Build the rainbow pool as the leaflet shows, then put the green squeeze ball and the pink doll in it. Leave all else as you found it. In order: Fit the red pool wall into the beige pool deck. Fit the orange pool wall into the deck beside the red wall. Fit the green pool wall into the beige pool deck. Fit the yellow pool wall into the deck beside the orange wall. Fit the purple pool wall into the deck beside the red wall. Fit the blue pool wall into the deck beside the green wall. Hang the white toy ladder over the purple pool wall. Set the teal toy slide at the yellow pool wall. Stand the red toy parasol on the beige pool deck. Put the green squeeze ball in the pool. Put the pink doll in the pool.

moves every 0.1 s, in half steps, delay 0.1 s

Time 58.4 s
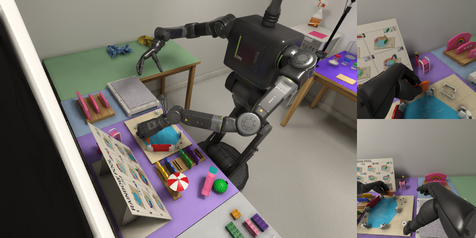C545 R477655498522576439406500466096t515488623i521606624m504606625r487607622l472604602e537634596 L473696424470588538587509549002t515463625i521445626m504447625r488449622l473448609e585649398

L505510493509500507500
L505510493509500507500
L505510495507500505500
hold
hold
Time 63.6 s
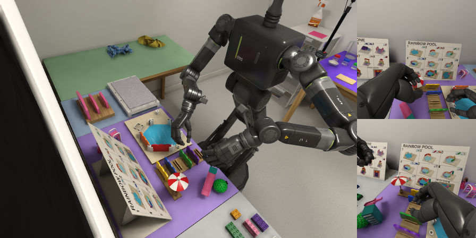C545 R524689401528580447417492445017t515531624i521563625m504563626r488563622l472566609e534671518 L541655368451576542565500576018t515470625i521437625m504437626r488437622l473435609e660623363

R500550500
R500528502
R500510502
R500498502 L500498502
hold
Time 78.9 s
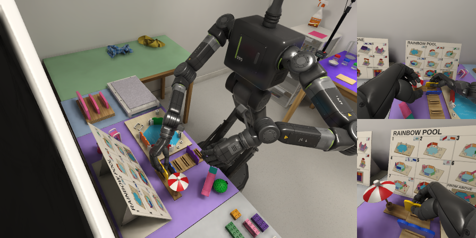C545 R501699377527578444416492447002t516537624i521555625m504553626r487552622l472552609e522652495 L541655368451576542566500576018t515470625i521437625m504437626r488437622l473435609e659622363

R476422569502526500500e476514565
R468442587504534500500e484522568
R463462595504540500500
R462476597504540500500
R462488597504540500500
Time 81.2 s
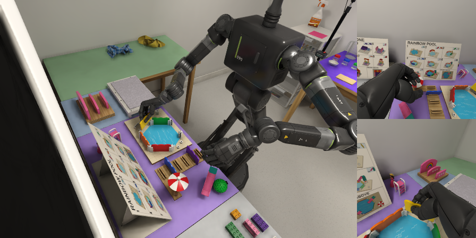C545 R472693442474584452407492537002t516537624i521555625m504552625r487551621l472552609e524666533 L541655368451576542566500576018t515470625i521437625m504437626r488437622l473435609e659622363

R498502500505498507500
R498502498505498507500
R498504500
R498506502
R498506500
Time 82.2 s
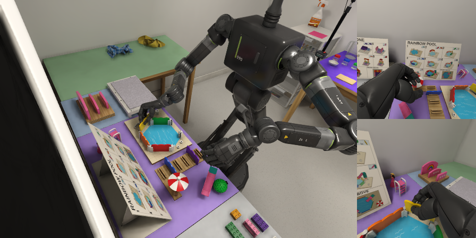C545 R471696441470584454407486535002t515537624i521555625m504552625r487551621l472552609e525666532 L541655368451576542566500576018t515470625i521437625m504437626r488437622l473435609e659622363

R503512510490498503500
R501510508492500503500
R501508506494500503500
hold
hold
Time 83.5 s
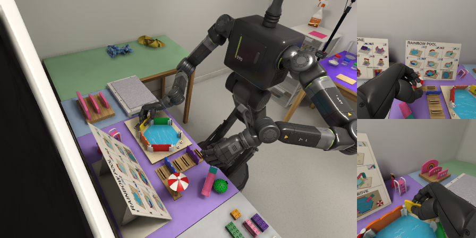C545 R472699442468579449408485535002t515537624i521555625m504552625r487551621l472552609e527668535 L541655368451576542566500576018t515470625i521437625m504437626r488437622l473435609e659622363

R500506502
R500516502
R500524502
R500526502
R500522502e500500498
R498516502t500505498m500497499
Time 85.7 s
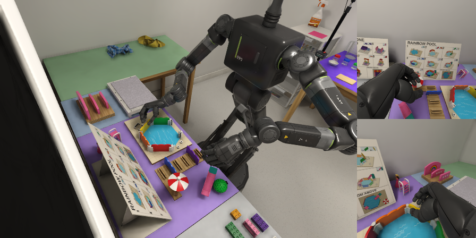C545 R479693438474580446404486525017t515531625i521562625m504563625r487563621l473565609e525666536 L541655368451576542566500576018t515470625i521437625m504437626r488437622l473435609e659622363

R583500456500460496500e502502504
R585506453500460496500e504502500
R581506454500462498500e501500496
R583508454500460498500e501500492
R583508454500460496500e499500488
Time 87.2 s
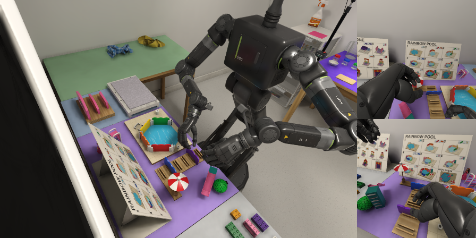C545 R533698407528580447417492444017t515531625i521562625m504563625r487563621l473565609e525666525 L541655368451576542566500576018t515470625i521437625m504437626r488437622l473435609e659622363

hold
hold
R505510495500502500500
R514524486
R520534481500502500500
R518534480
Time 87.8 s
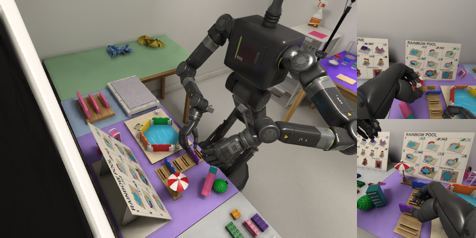C545 R536702405527580447417492445017t515531625i521562625m504563625r487563621l473565609e528668522 L541655368451576542566500576018t515470625i521437625m504437626r488437622l473435609e659622363

R514528484
R511522489
hold
R500502500
hold
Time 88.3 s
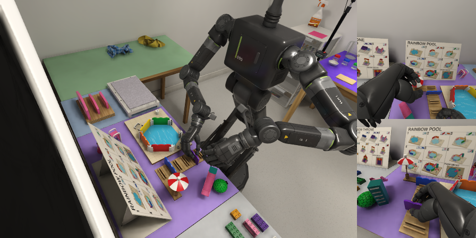C545 R538708402527580447417492445017t515531625i521562625m504563625r487563621l473565609e532670519 L541655368451576542566500576018t515470625i521437625m504437626r488437622l473435609e659622363

R500498502t500506500i500496500m500495500r500496500l500496500
hold
Rt500506500i500495500m500495500r500496500l500496500
Rt500506500i500495500m500495500r500495500l500496500
Rt500505500i500495500m500495500l500496500
Rt500502500i500495500m500494500r500495500l500496500
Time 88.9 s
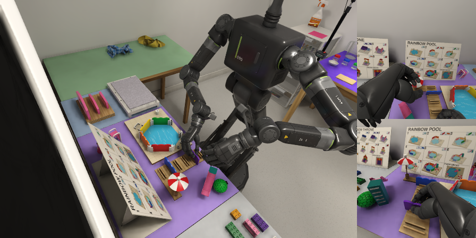C545 R538707402527580447417492445003t515538625i521556626m503556626r487557621l472559609e532670519 L541655368451576542566500576018t515470625i521437625m504437626r488437622l473435609e659622363

Rt500504498i500499499m501499499r500494500l500494500
Rt501509496i499498498m501499498
Rt501510496r500499500
R496498500t501511497i500496499m500497499r501497499l501500500
R496486500t500509498l501500500
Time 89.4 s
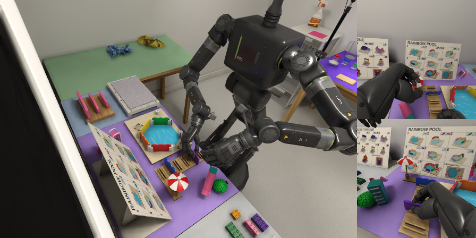C545 R537707401527580447417492445002t515539624i521556625m504556625r487555623l472555609e532670519 L541655368451576542566500576018t515470625i521437625m504437626r488437622l473435609e659622363

R498464500i500495499e485490496
R495438505500508500500e483488496
R488420514500516500500e487492496
R481424523502526500500e499498494
R475446527504532500500e509506493
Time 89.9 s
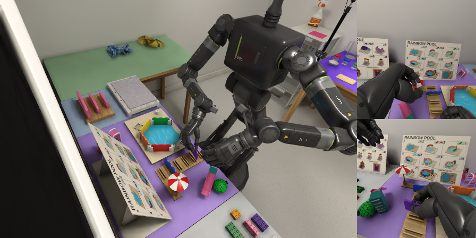C545 R535693403521581445411492454002t516539625i521556626m504555626r488553622l473555609e529668519 L541655368451576542566500576018t515470625i521437625m504437626r488437622l473435609e659622363

R473466529504536500500e519510492
R473482529504538500500e521512489
R473488527504538500500
R471494530504540500500
R471496530504538500500
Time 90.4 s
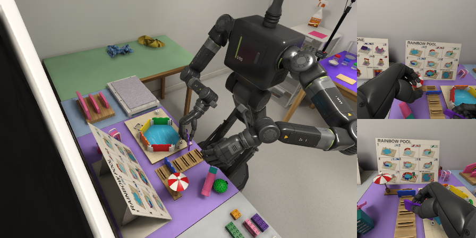C545 R527688411502583444401494486002t516539625i521556626m504555626r488553622l473554609e534671516 L541655368451576542566500576018t515470625i521437625m504437626r488437622l473435609e659622363

R473498527504538500500
R473500527506538501500
R471500528504538501500e515502478
R471504528504536500500e512500480
R473506525504534500500
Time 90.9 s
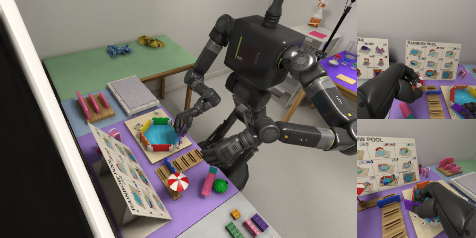C545 R519688418484585449402494520002t516539625i521556626m504555626r488553622l473554609e539672512 L541655368451576542566500576018t515470625i521437625m504437626r488437622l473435609e659622363

R478510521504530500500
R484512516502522500500
R491514509502512500500
R497514504
R498510502
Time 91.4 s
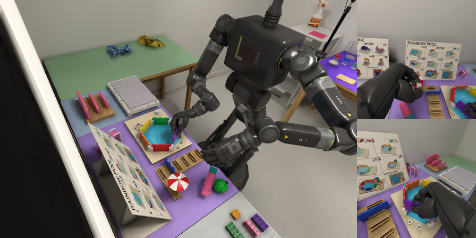C545 R515692421476586455407493536002t516539625i521556626m504555626r488553622l473554609e542673510 L541655368451576542566500576018t515470625i521437625m504437626r488437622l473435609e659622363

hold
hold
R500498502
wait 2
R504506501500502504500
R506510501501502506500
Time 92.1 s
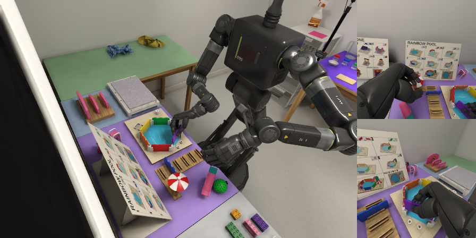C545 R515693421475586455407492537002t516539625i521556626m504555626r488553622l473554609e543673510 L541655368451576542566500576018t515470625i521437625m504437626r488437622l473435609e659622363

R504510498
R498508498500500502500
R498508500
R498508502498500500500
R500510504494500503500
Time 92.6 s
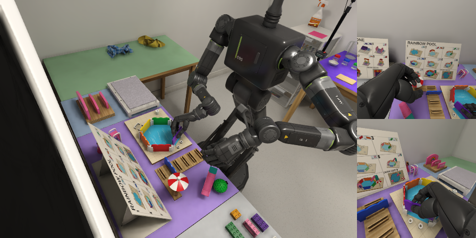C545 R515696421473585455408490537002t516539625i521556626m504555626r488553622l473554609e544674510 L541655368451576542566500576018t515470625i521437625m504437626r488437622l473435609e659622363

R503510508491500505500
R503512508491500505500
R503512506492500503500
hold
R501504506
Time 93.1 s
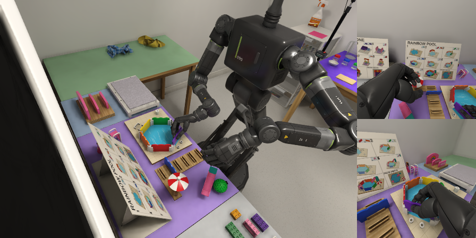C545 R515698421470581450408490538002t517539625i521556626m504555626r488553622l473554609e545675513 L541655368451576542566500576018t515470625i521437625m504437626r488437622l473435609e659622363

R501502506500500500500
Rt498508497m500499499r500498499
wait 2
R500490504e494496497
R501480506498502500500e492496497
R503472506496502502500
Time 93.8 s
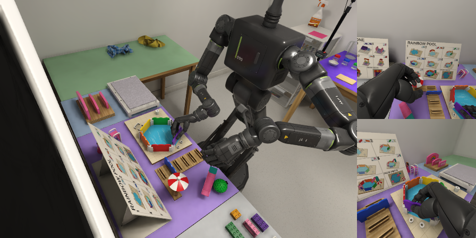C545 R515697421470581449408489537002t516539625i521556626m504555625r487553622l473554609e544675514 L541655368451576542566500576018t515470625i521437625m504437626r488437622l473435609e659622363

R502472504494502503500
R500480502
Rt497508497m500498500
hold
hold
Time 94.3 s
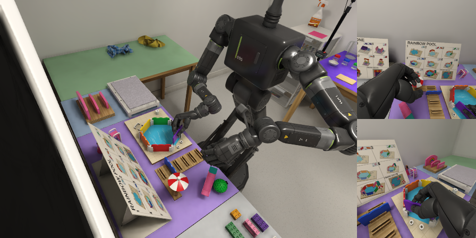C545 R515693422469579448408489539002t516539625i521556626m504555626r487553622l473554609e544675514 L541655368451576542566500576018t515470625i521437625m504437626r488437622l473435609e659622363

hold
R500504500
R498508498500498500500
R498508496
R496506499502498500500
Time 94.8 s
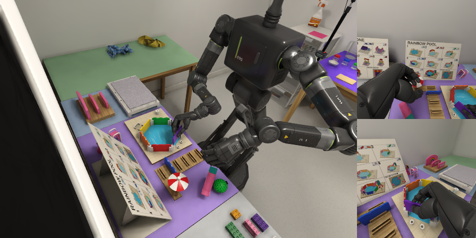C545 R515695421469579447408489538002t515539624i521556626m504555626r487553622l473554609e544675514 L541655368451576542566500576018t515470625i521437625m504437626r488437622l473435609e659622363

R498502498
R498500500
R500500502
R502502502
R500502502
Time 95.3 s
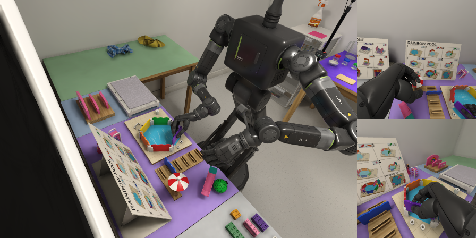C545 R515695421469580448408489538002t515539624i521556626m504555626r487553622l473554609e544675513 L541655368451576542566500576018t515470625i521437625m504437626r488437622l473435609e659622363

R498502502
R498502502
R500502502498500500500
R502504502496500502500
R500504504496500502500t499508498
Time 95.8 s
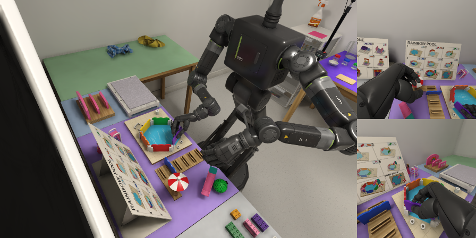C545 R515696421469579447408489538002t515539624i521556626m504555626r487553622l473554609e544675514 L541655368451576542566500576018t515470625i521437625m504437626r488437622l473435609e659622363

R499504504496498502500
R499502504
R500500504498500500500
R502500502498504500500
R500500502498502500500
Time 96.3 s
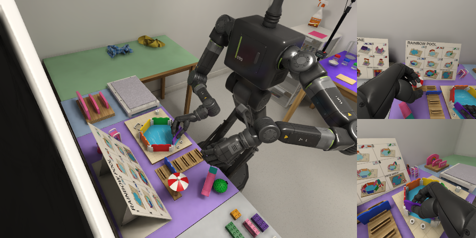C545 R515697421468577445408489538002t515539625i521556626m504555626r487553622l473554609e544675515 L541655368451576542566500576018t515470625i521437625m504437626r488437622l473435609e659622363

R500500502498498500500
R500500502498498500500
R500502502498502502500
R500502504496502502500
R500504504
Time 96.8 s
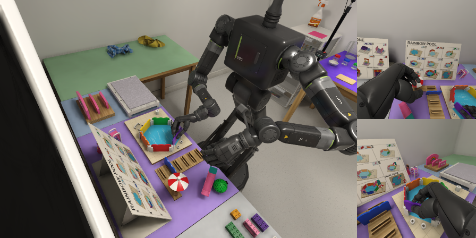C545 R515698421467576444409488539002t515539625i521556626m504555626r487553622l473554609e545676516 L541655368451576542566500576018t515470625i521437625m504437626r488437622l473435609e659622363

R500504504496498500500
R501506506496498502500
R500504504
hold
hold
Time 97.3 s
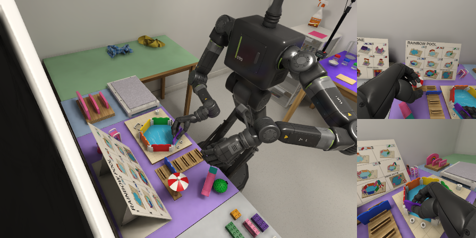C545 R515699422466574442408488538002t515539625i521556626m504555626r487553622l473554609e545676518 L541655368451576542566500576018t515470625i521437625m504437626r488437622l473435609e659622363

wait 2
R500506502498500500500
R500516504
R500526504e500500502
R500526502
R500522502
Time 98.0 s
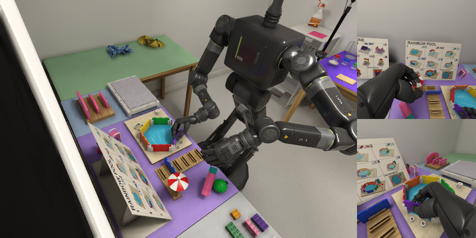C545 R515703422466574442408488538002t515539625i521556626m504555626r487553622l473554609e545676518 L541655368451576542566500576018t515470625i521437625m504437626r488437622l473435609e659622363

R500516502t500506498i500496499m500499499
R500508502t500502500i500499500m500499500r500499500
Rt500499500i500501500m500501500r500501500l500501500
Rt499498500i500501500m500501500r500502500l500502500
Rt500498500i500502500m500502500r500502500l500503500
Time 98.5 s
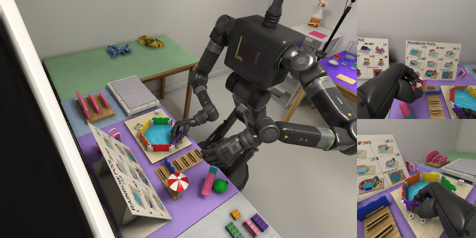C545 R516706422466574441408488538005t515537625i521558626m504556626r487554622l473556609e546676519 L541655368451576542566500576018t515470625i521437625m504437626r488437622l473435609e659622363

Rt500497500i500502500m500503500r500503500l500503500
Rt500494500i500505500m500506500r500507500l500507500
Rt500494499i500505499m500506499r500508500l500507500
Rt500496499i500503499l499506500
hold
R498494500
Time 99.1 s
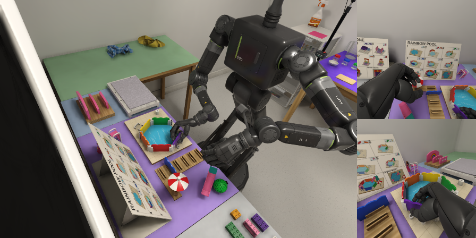C545 R516706422466574441408488538017t515531624i521563625m504563625r487563622l473564609e546676519 L541655368451576542566500576018t515470625i521437625m504437626r488437622l473435609e659622363

R498474500l500501500
R498450500
R495434493500492500500e477490495
R492432481500482500500e465484494
R486450469502472500500e459480497
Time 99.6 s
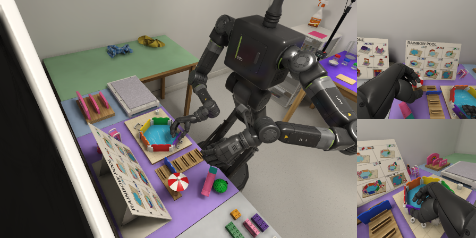C545 R515696420468574440407488535017t515530624i521563625m504563625r487563622l473565609e542675518 L541655368451576542566500576018t515470625i521437625m504437626r488437622l473435609e659622363

R483474462502464500500e458480499
R483490458502462498500e456478501
R482494456502460498500
R482494456504460500500
R482496456504460500500
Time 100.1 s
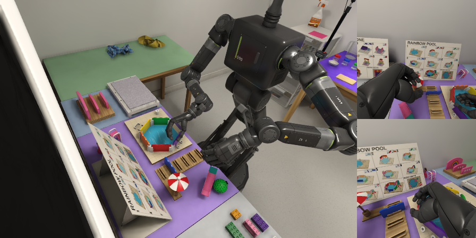C545 R512691409490575435401489502018t515530624i521563625m504563625r487563622l473565609e531669517 L541655368451576542566500576018t515470625i521437625m504437626r488437622l473435609e659622363

R482500456502460498500
R482502456502460498500
R482504456502460500500e453458482
R482506454502460500500
R484512456504462500500
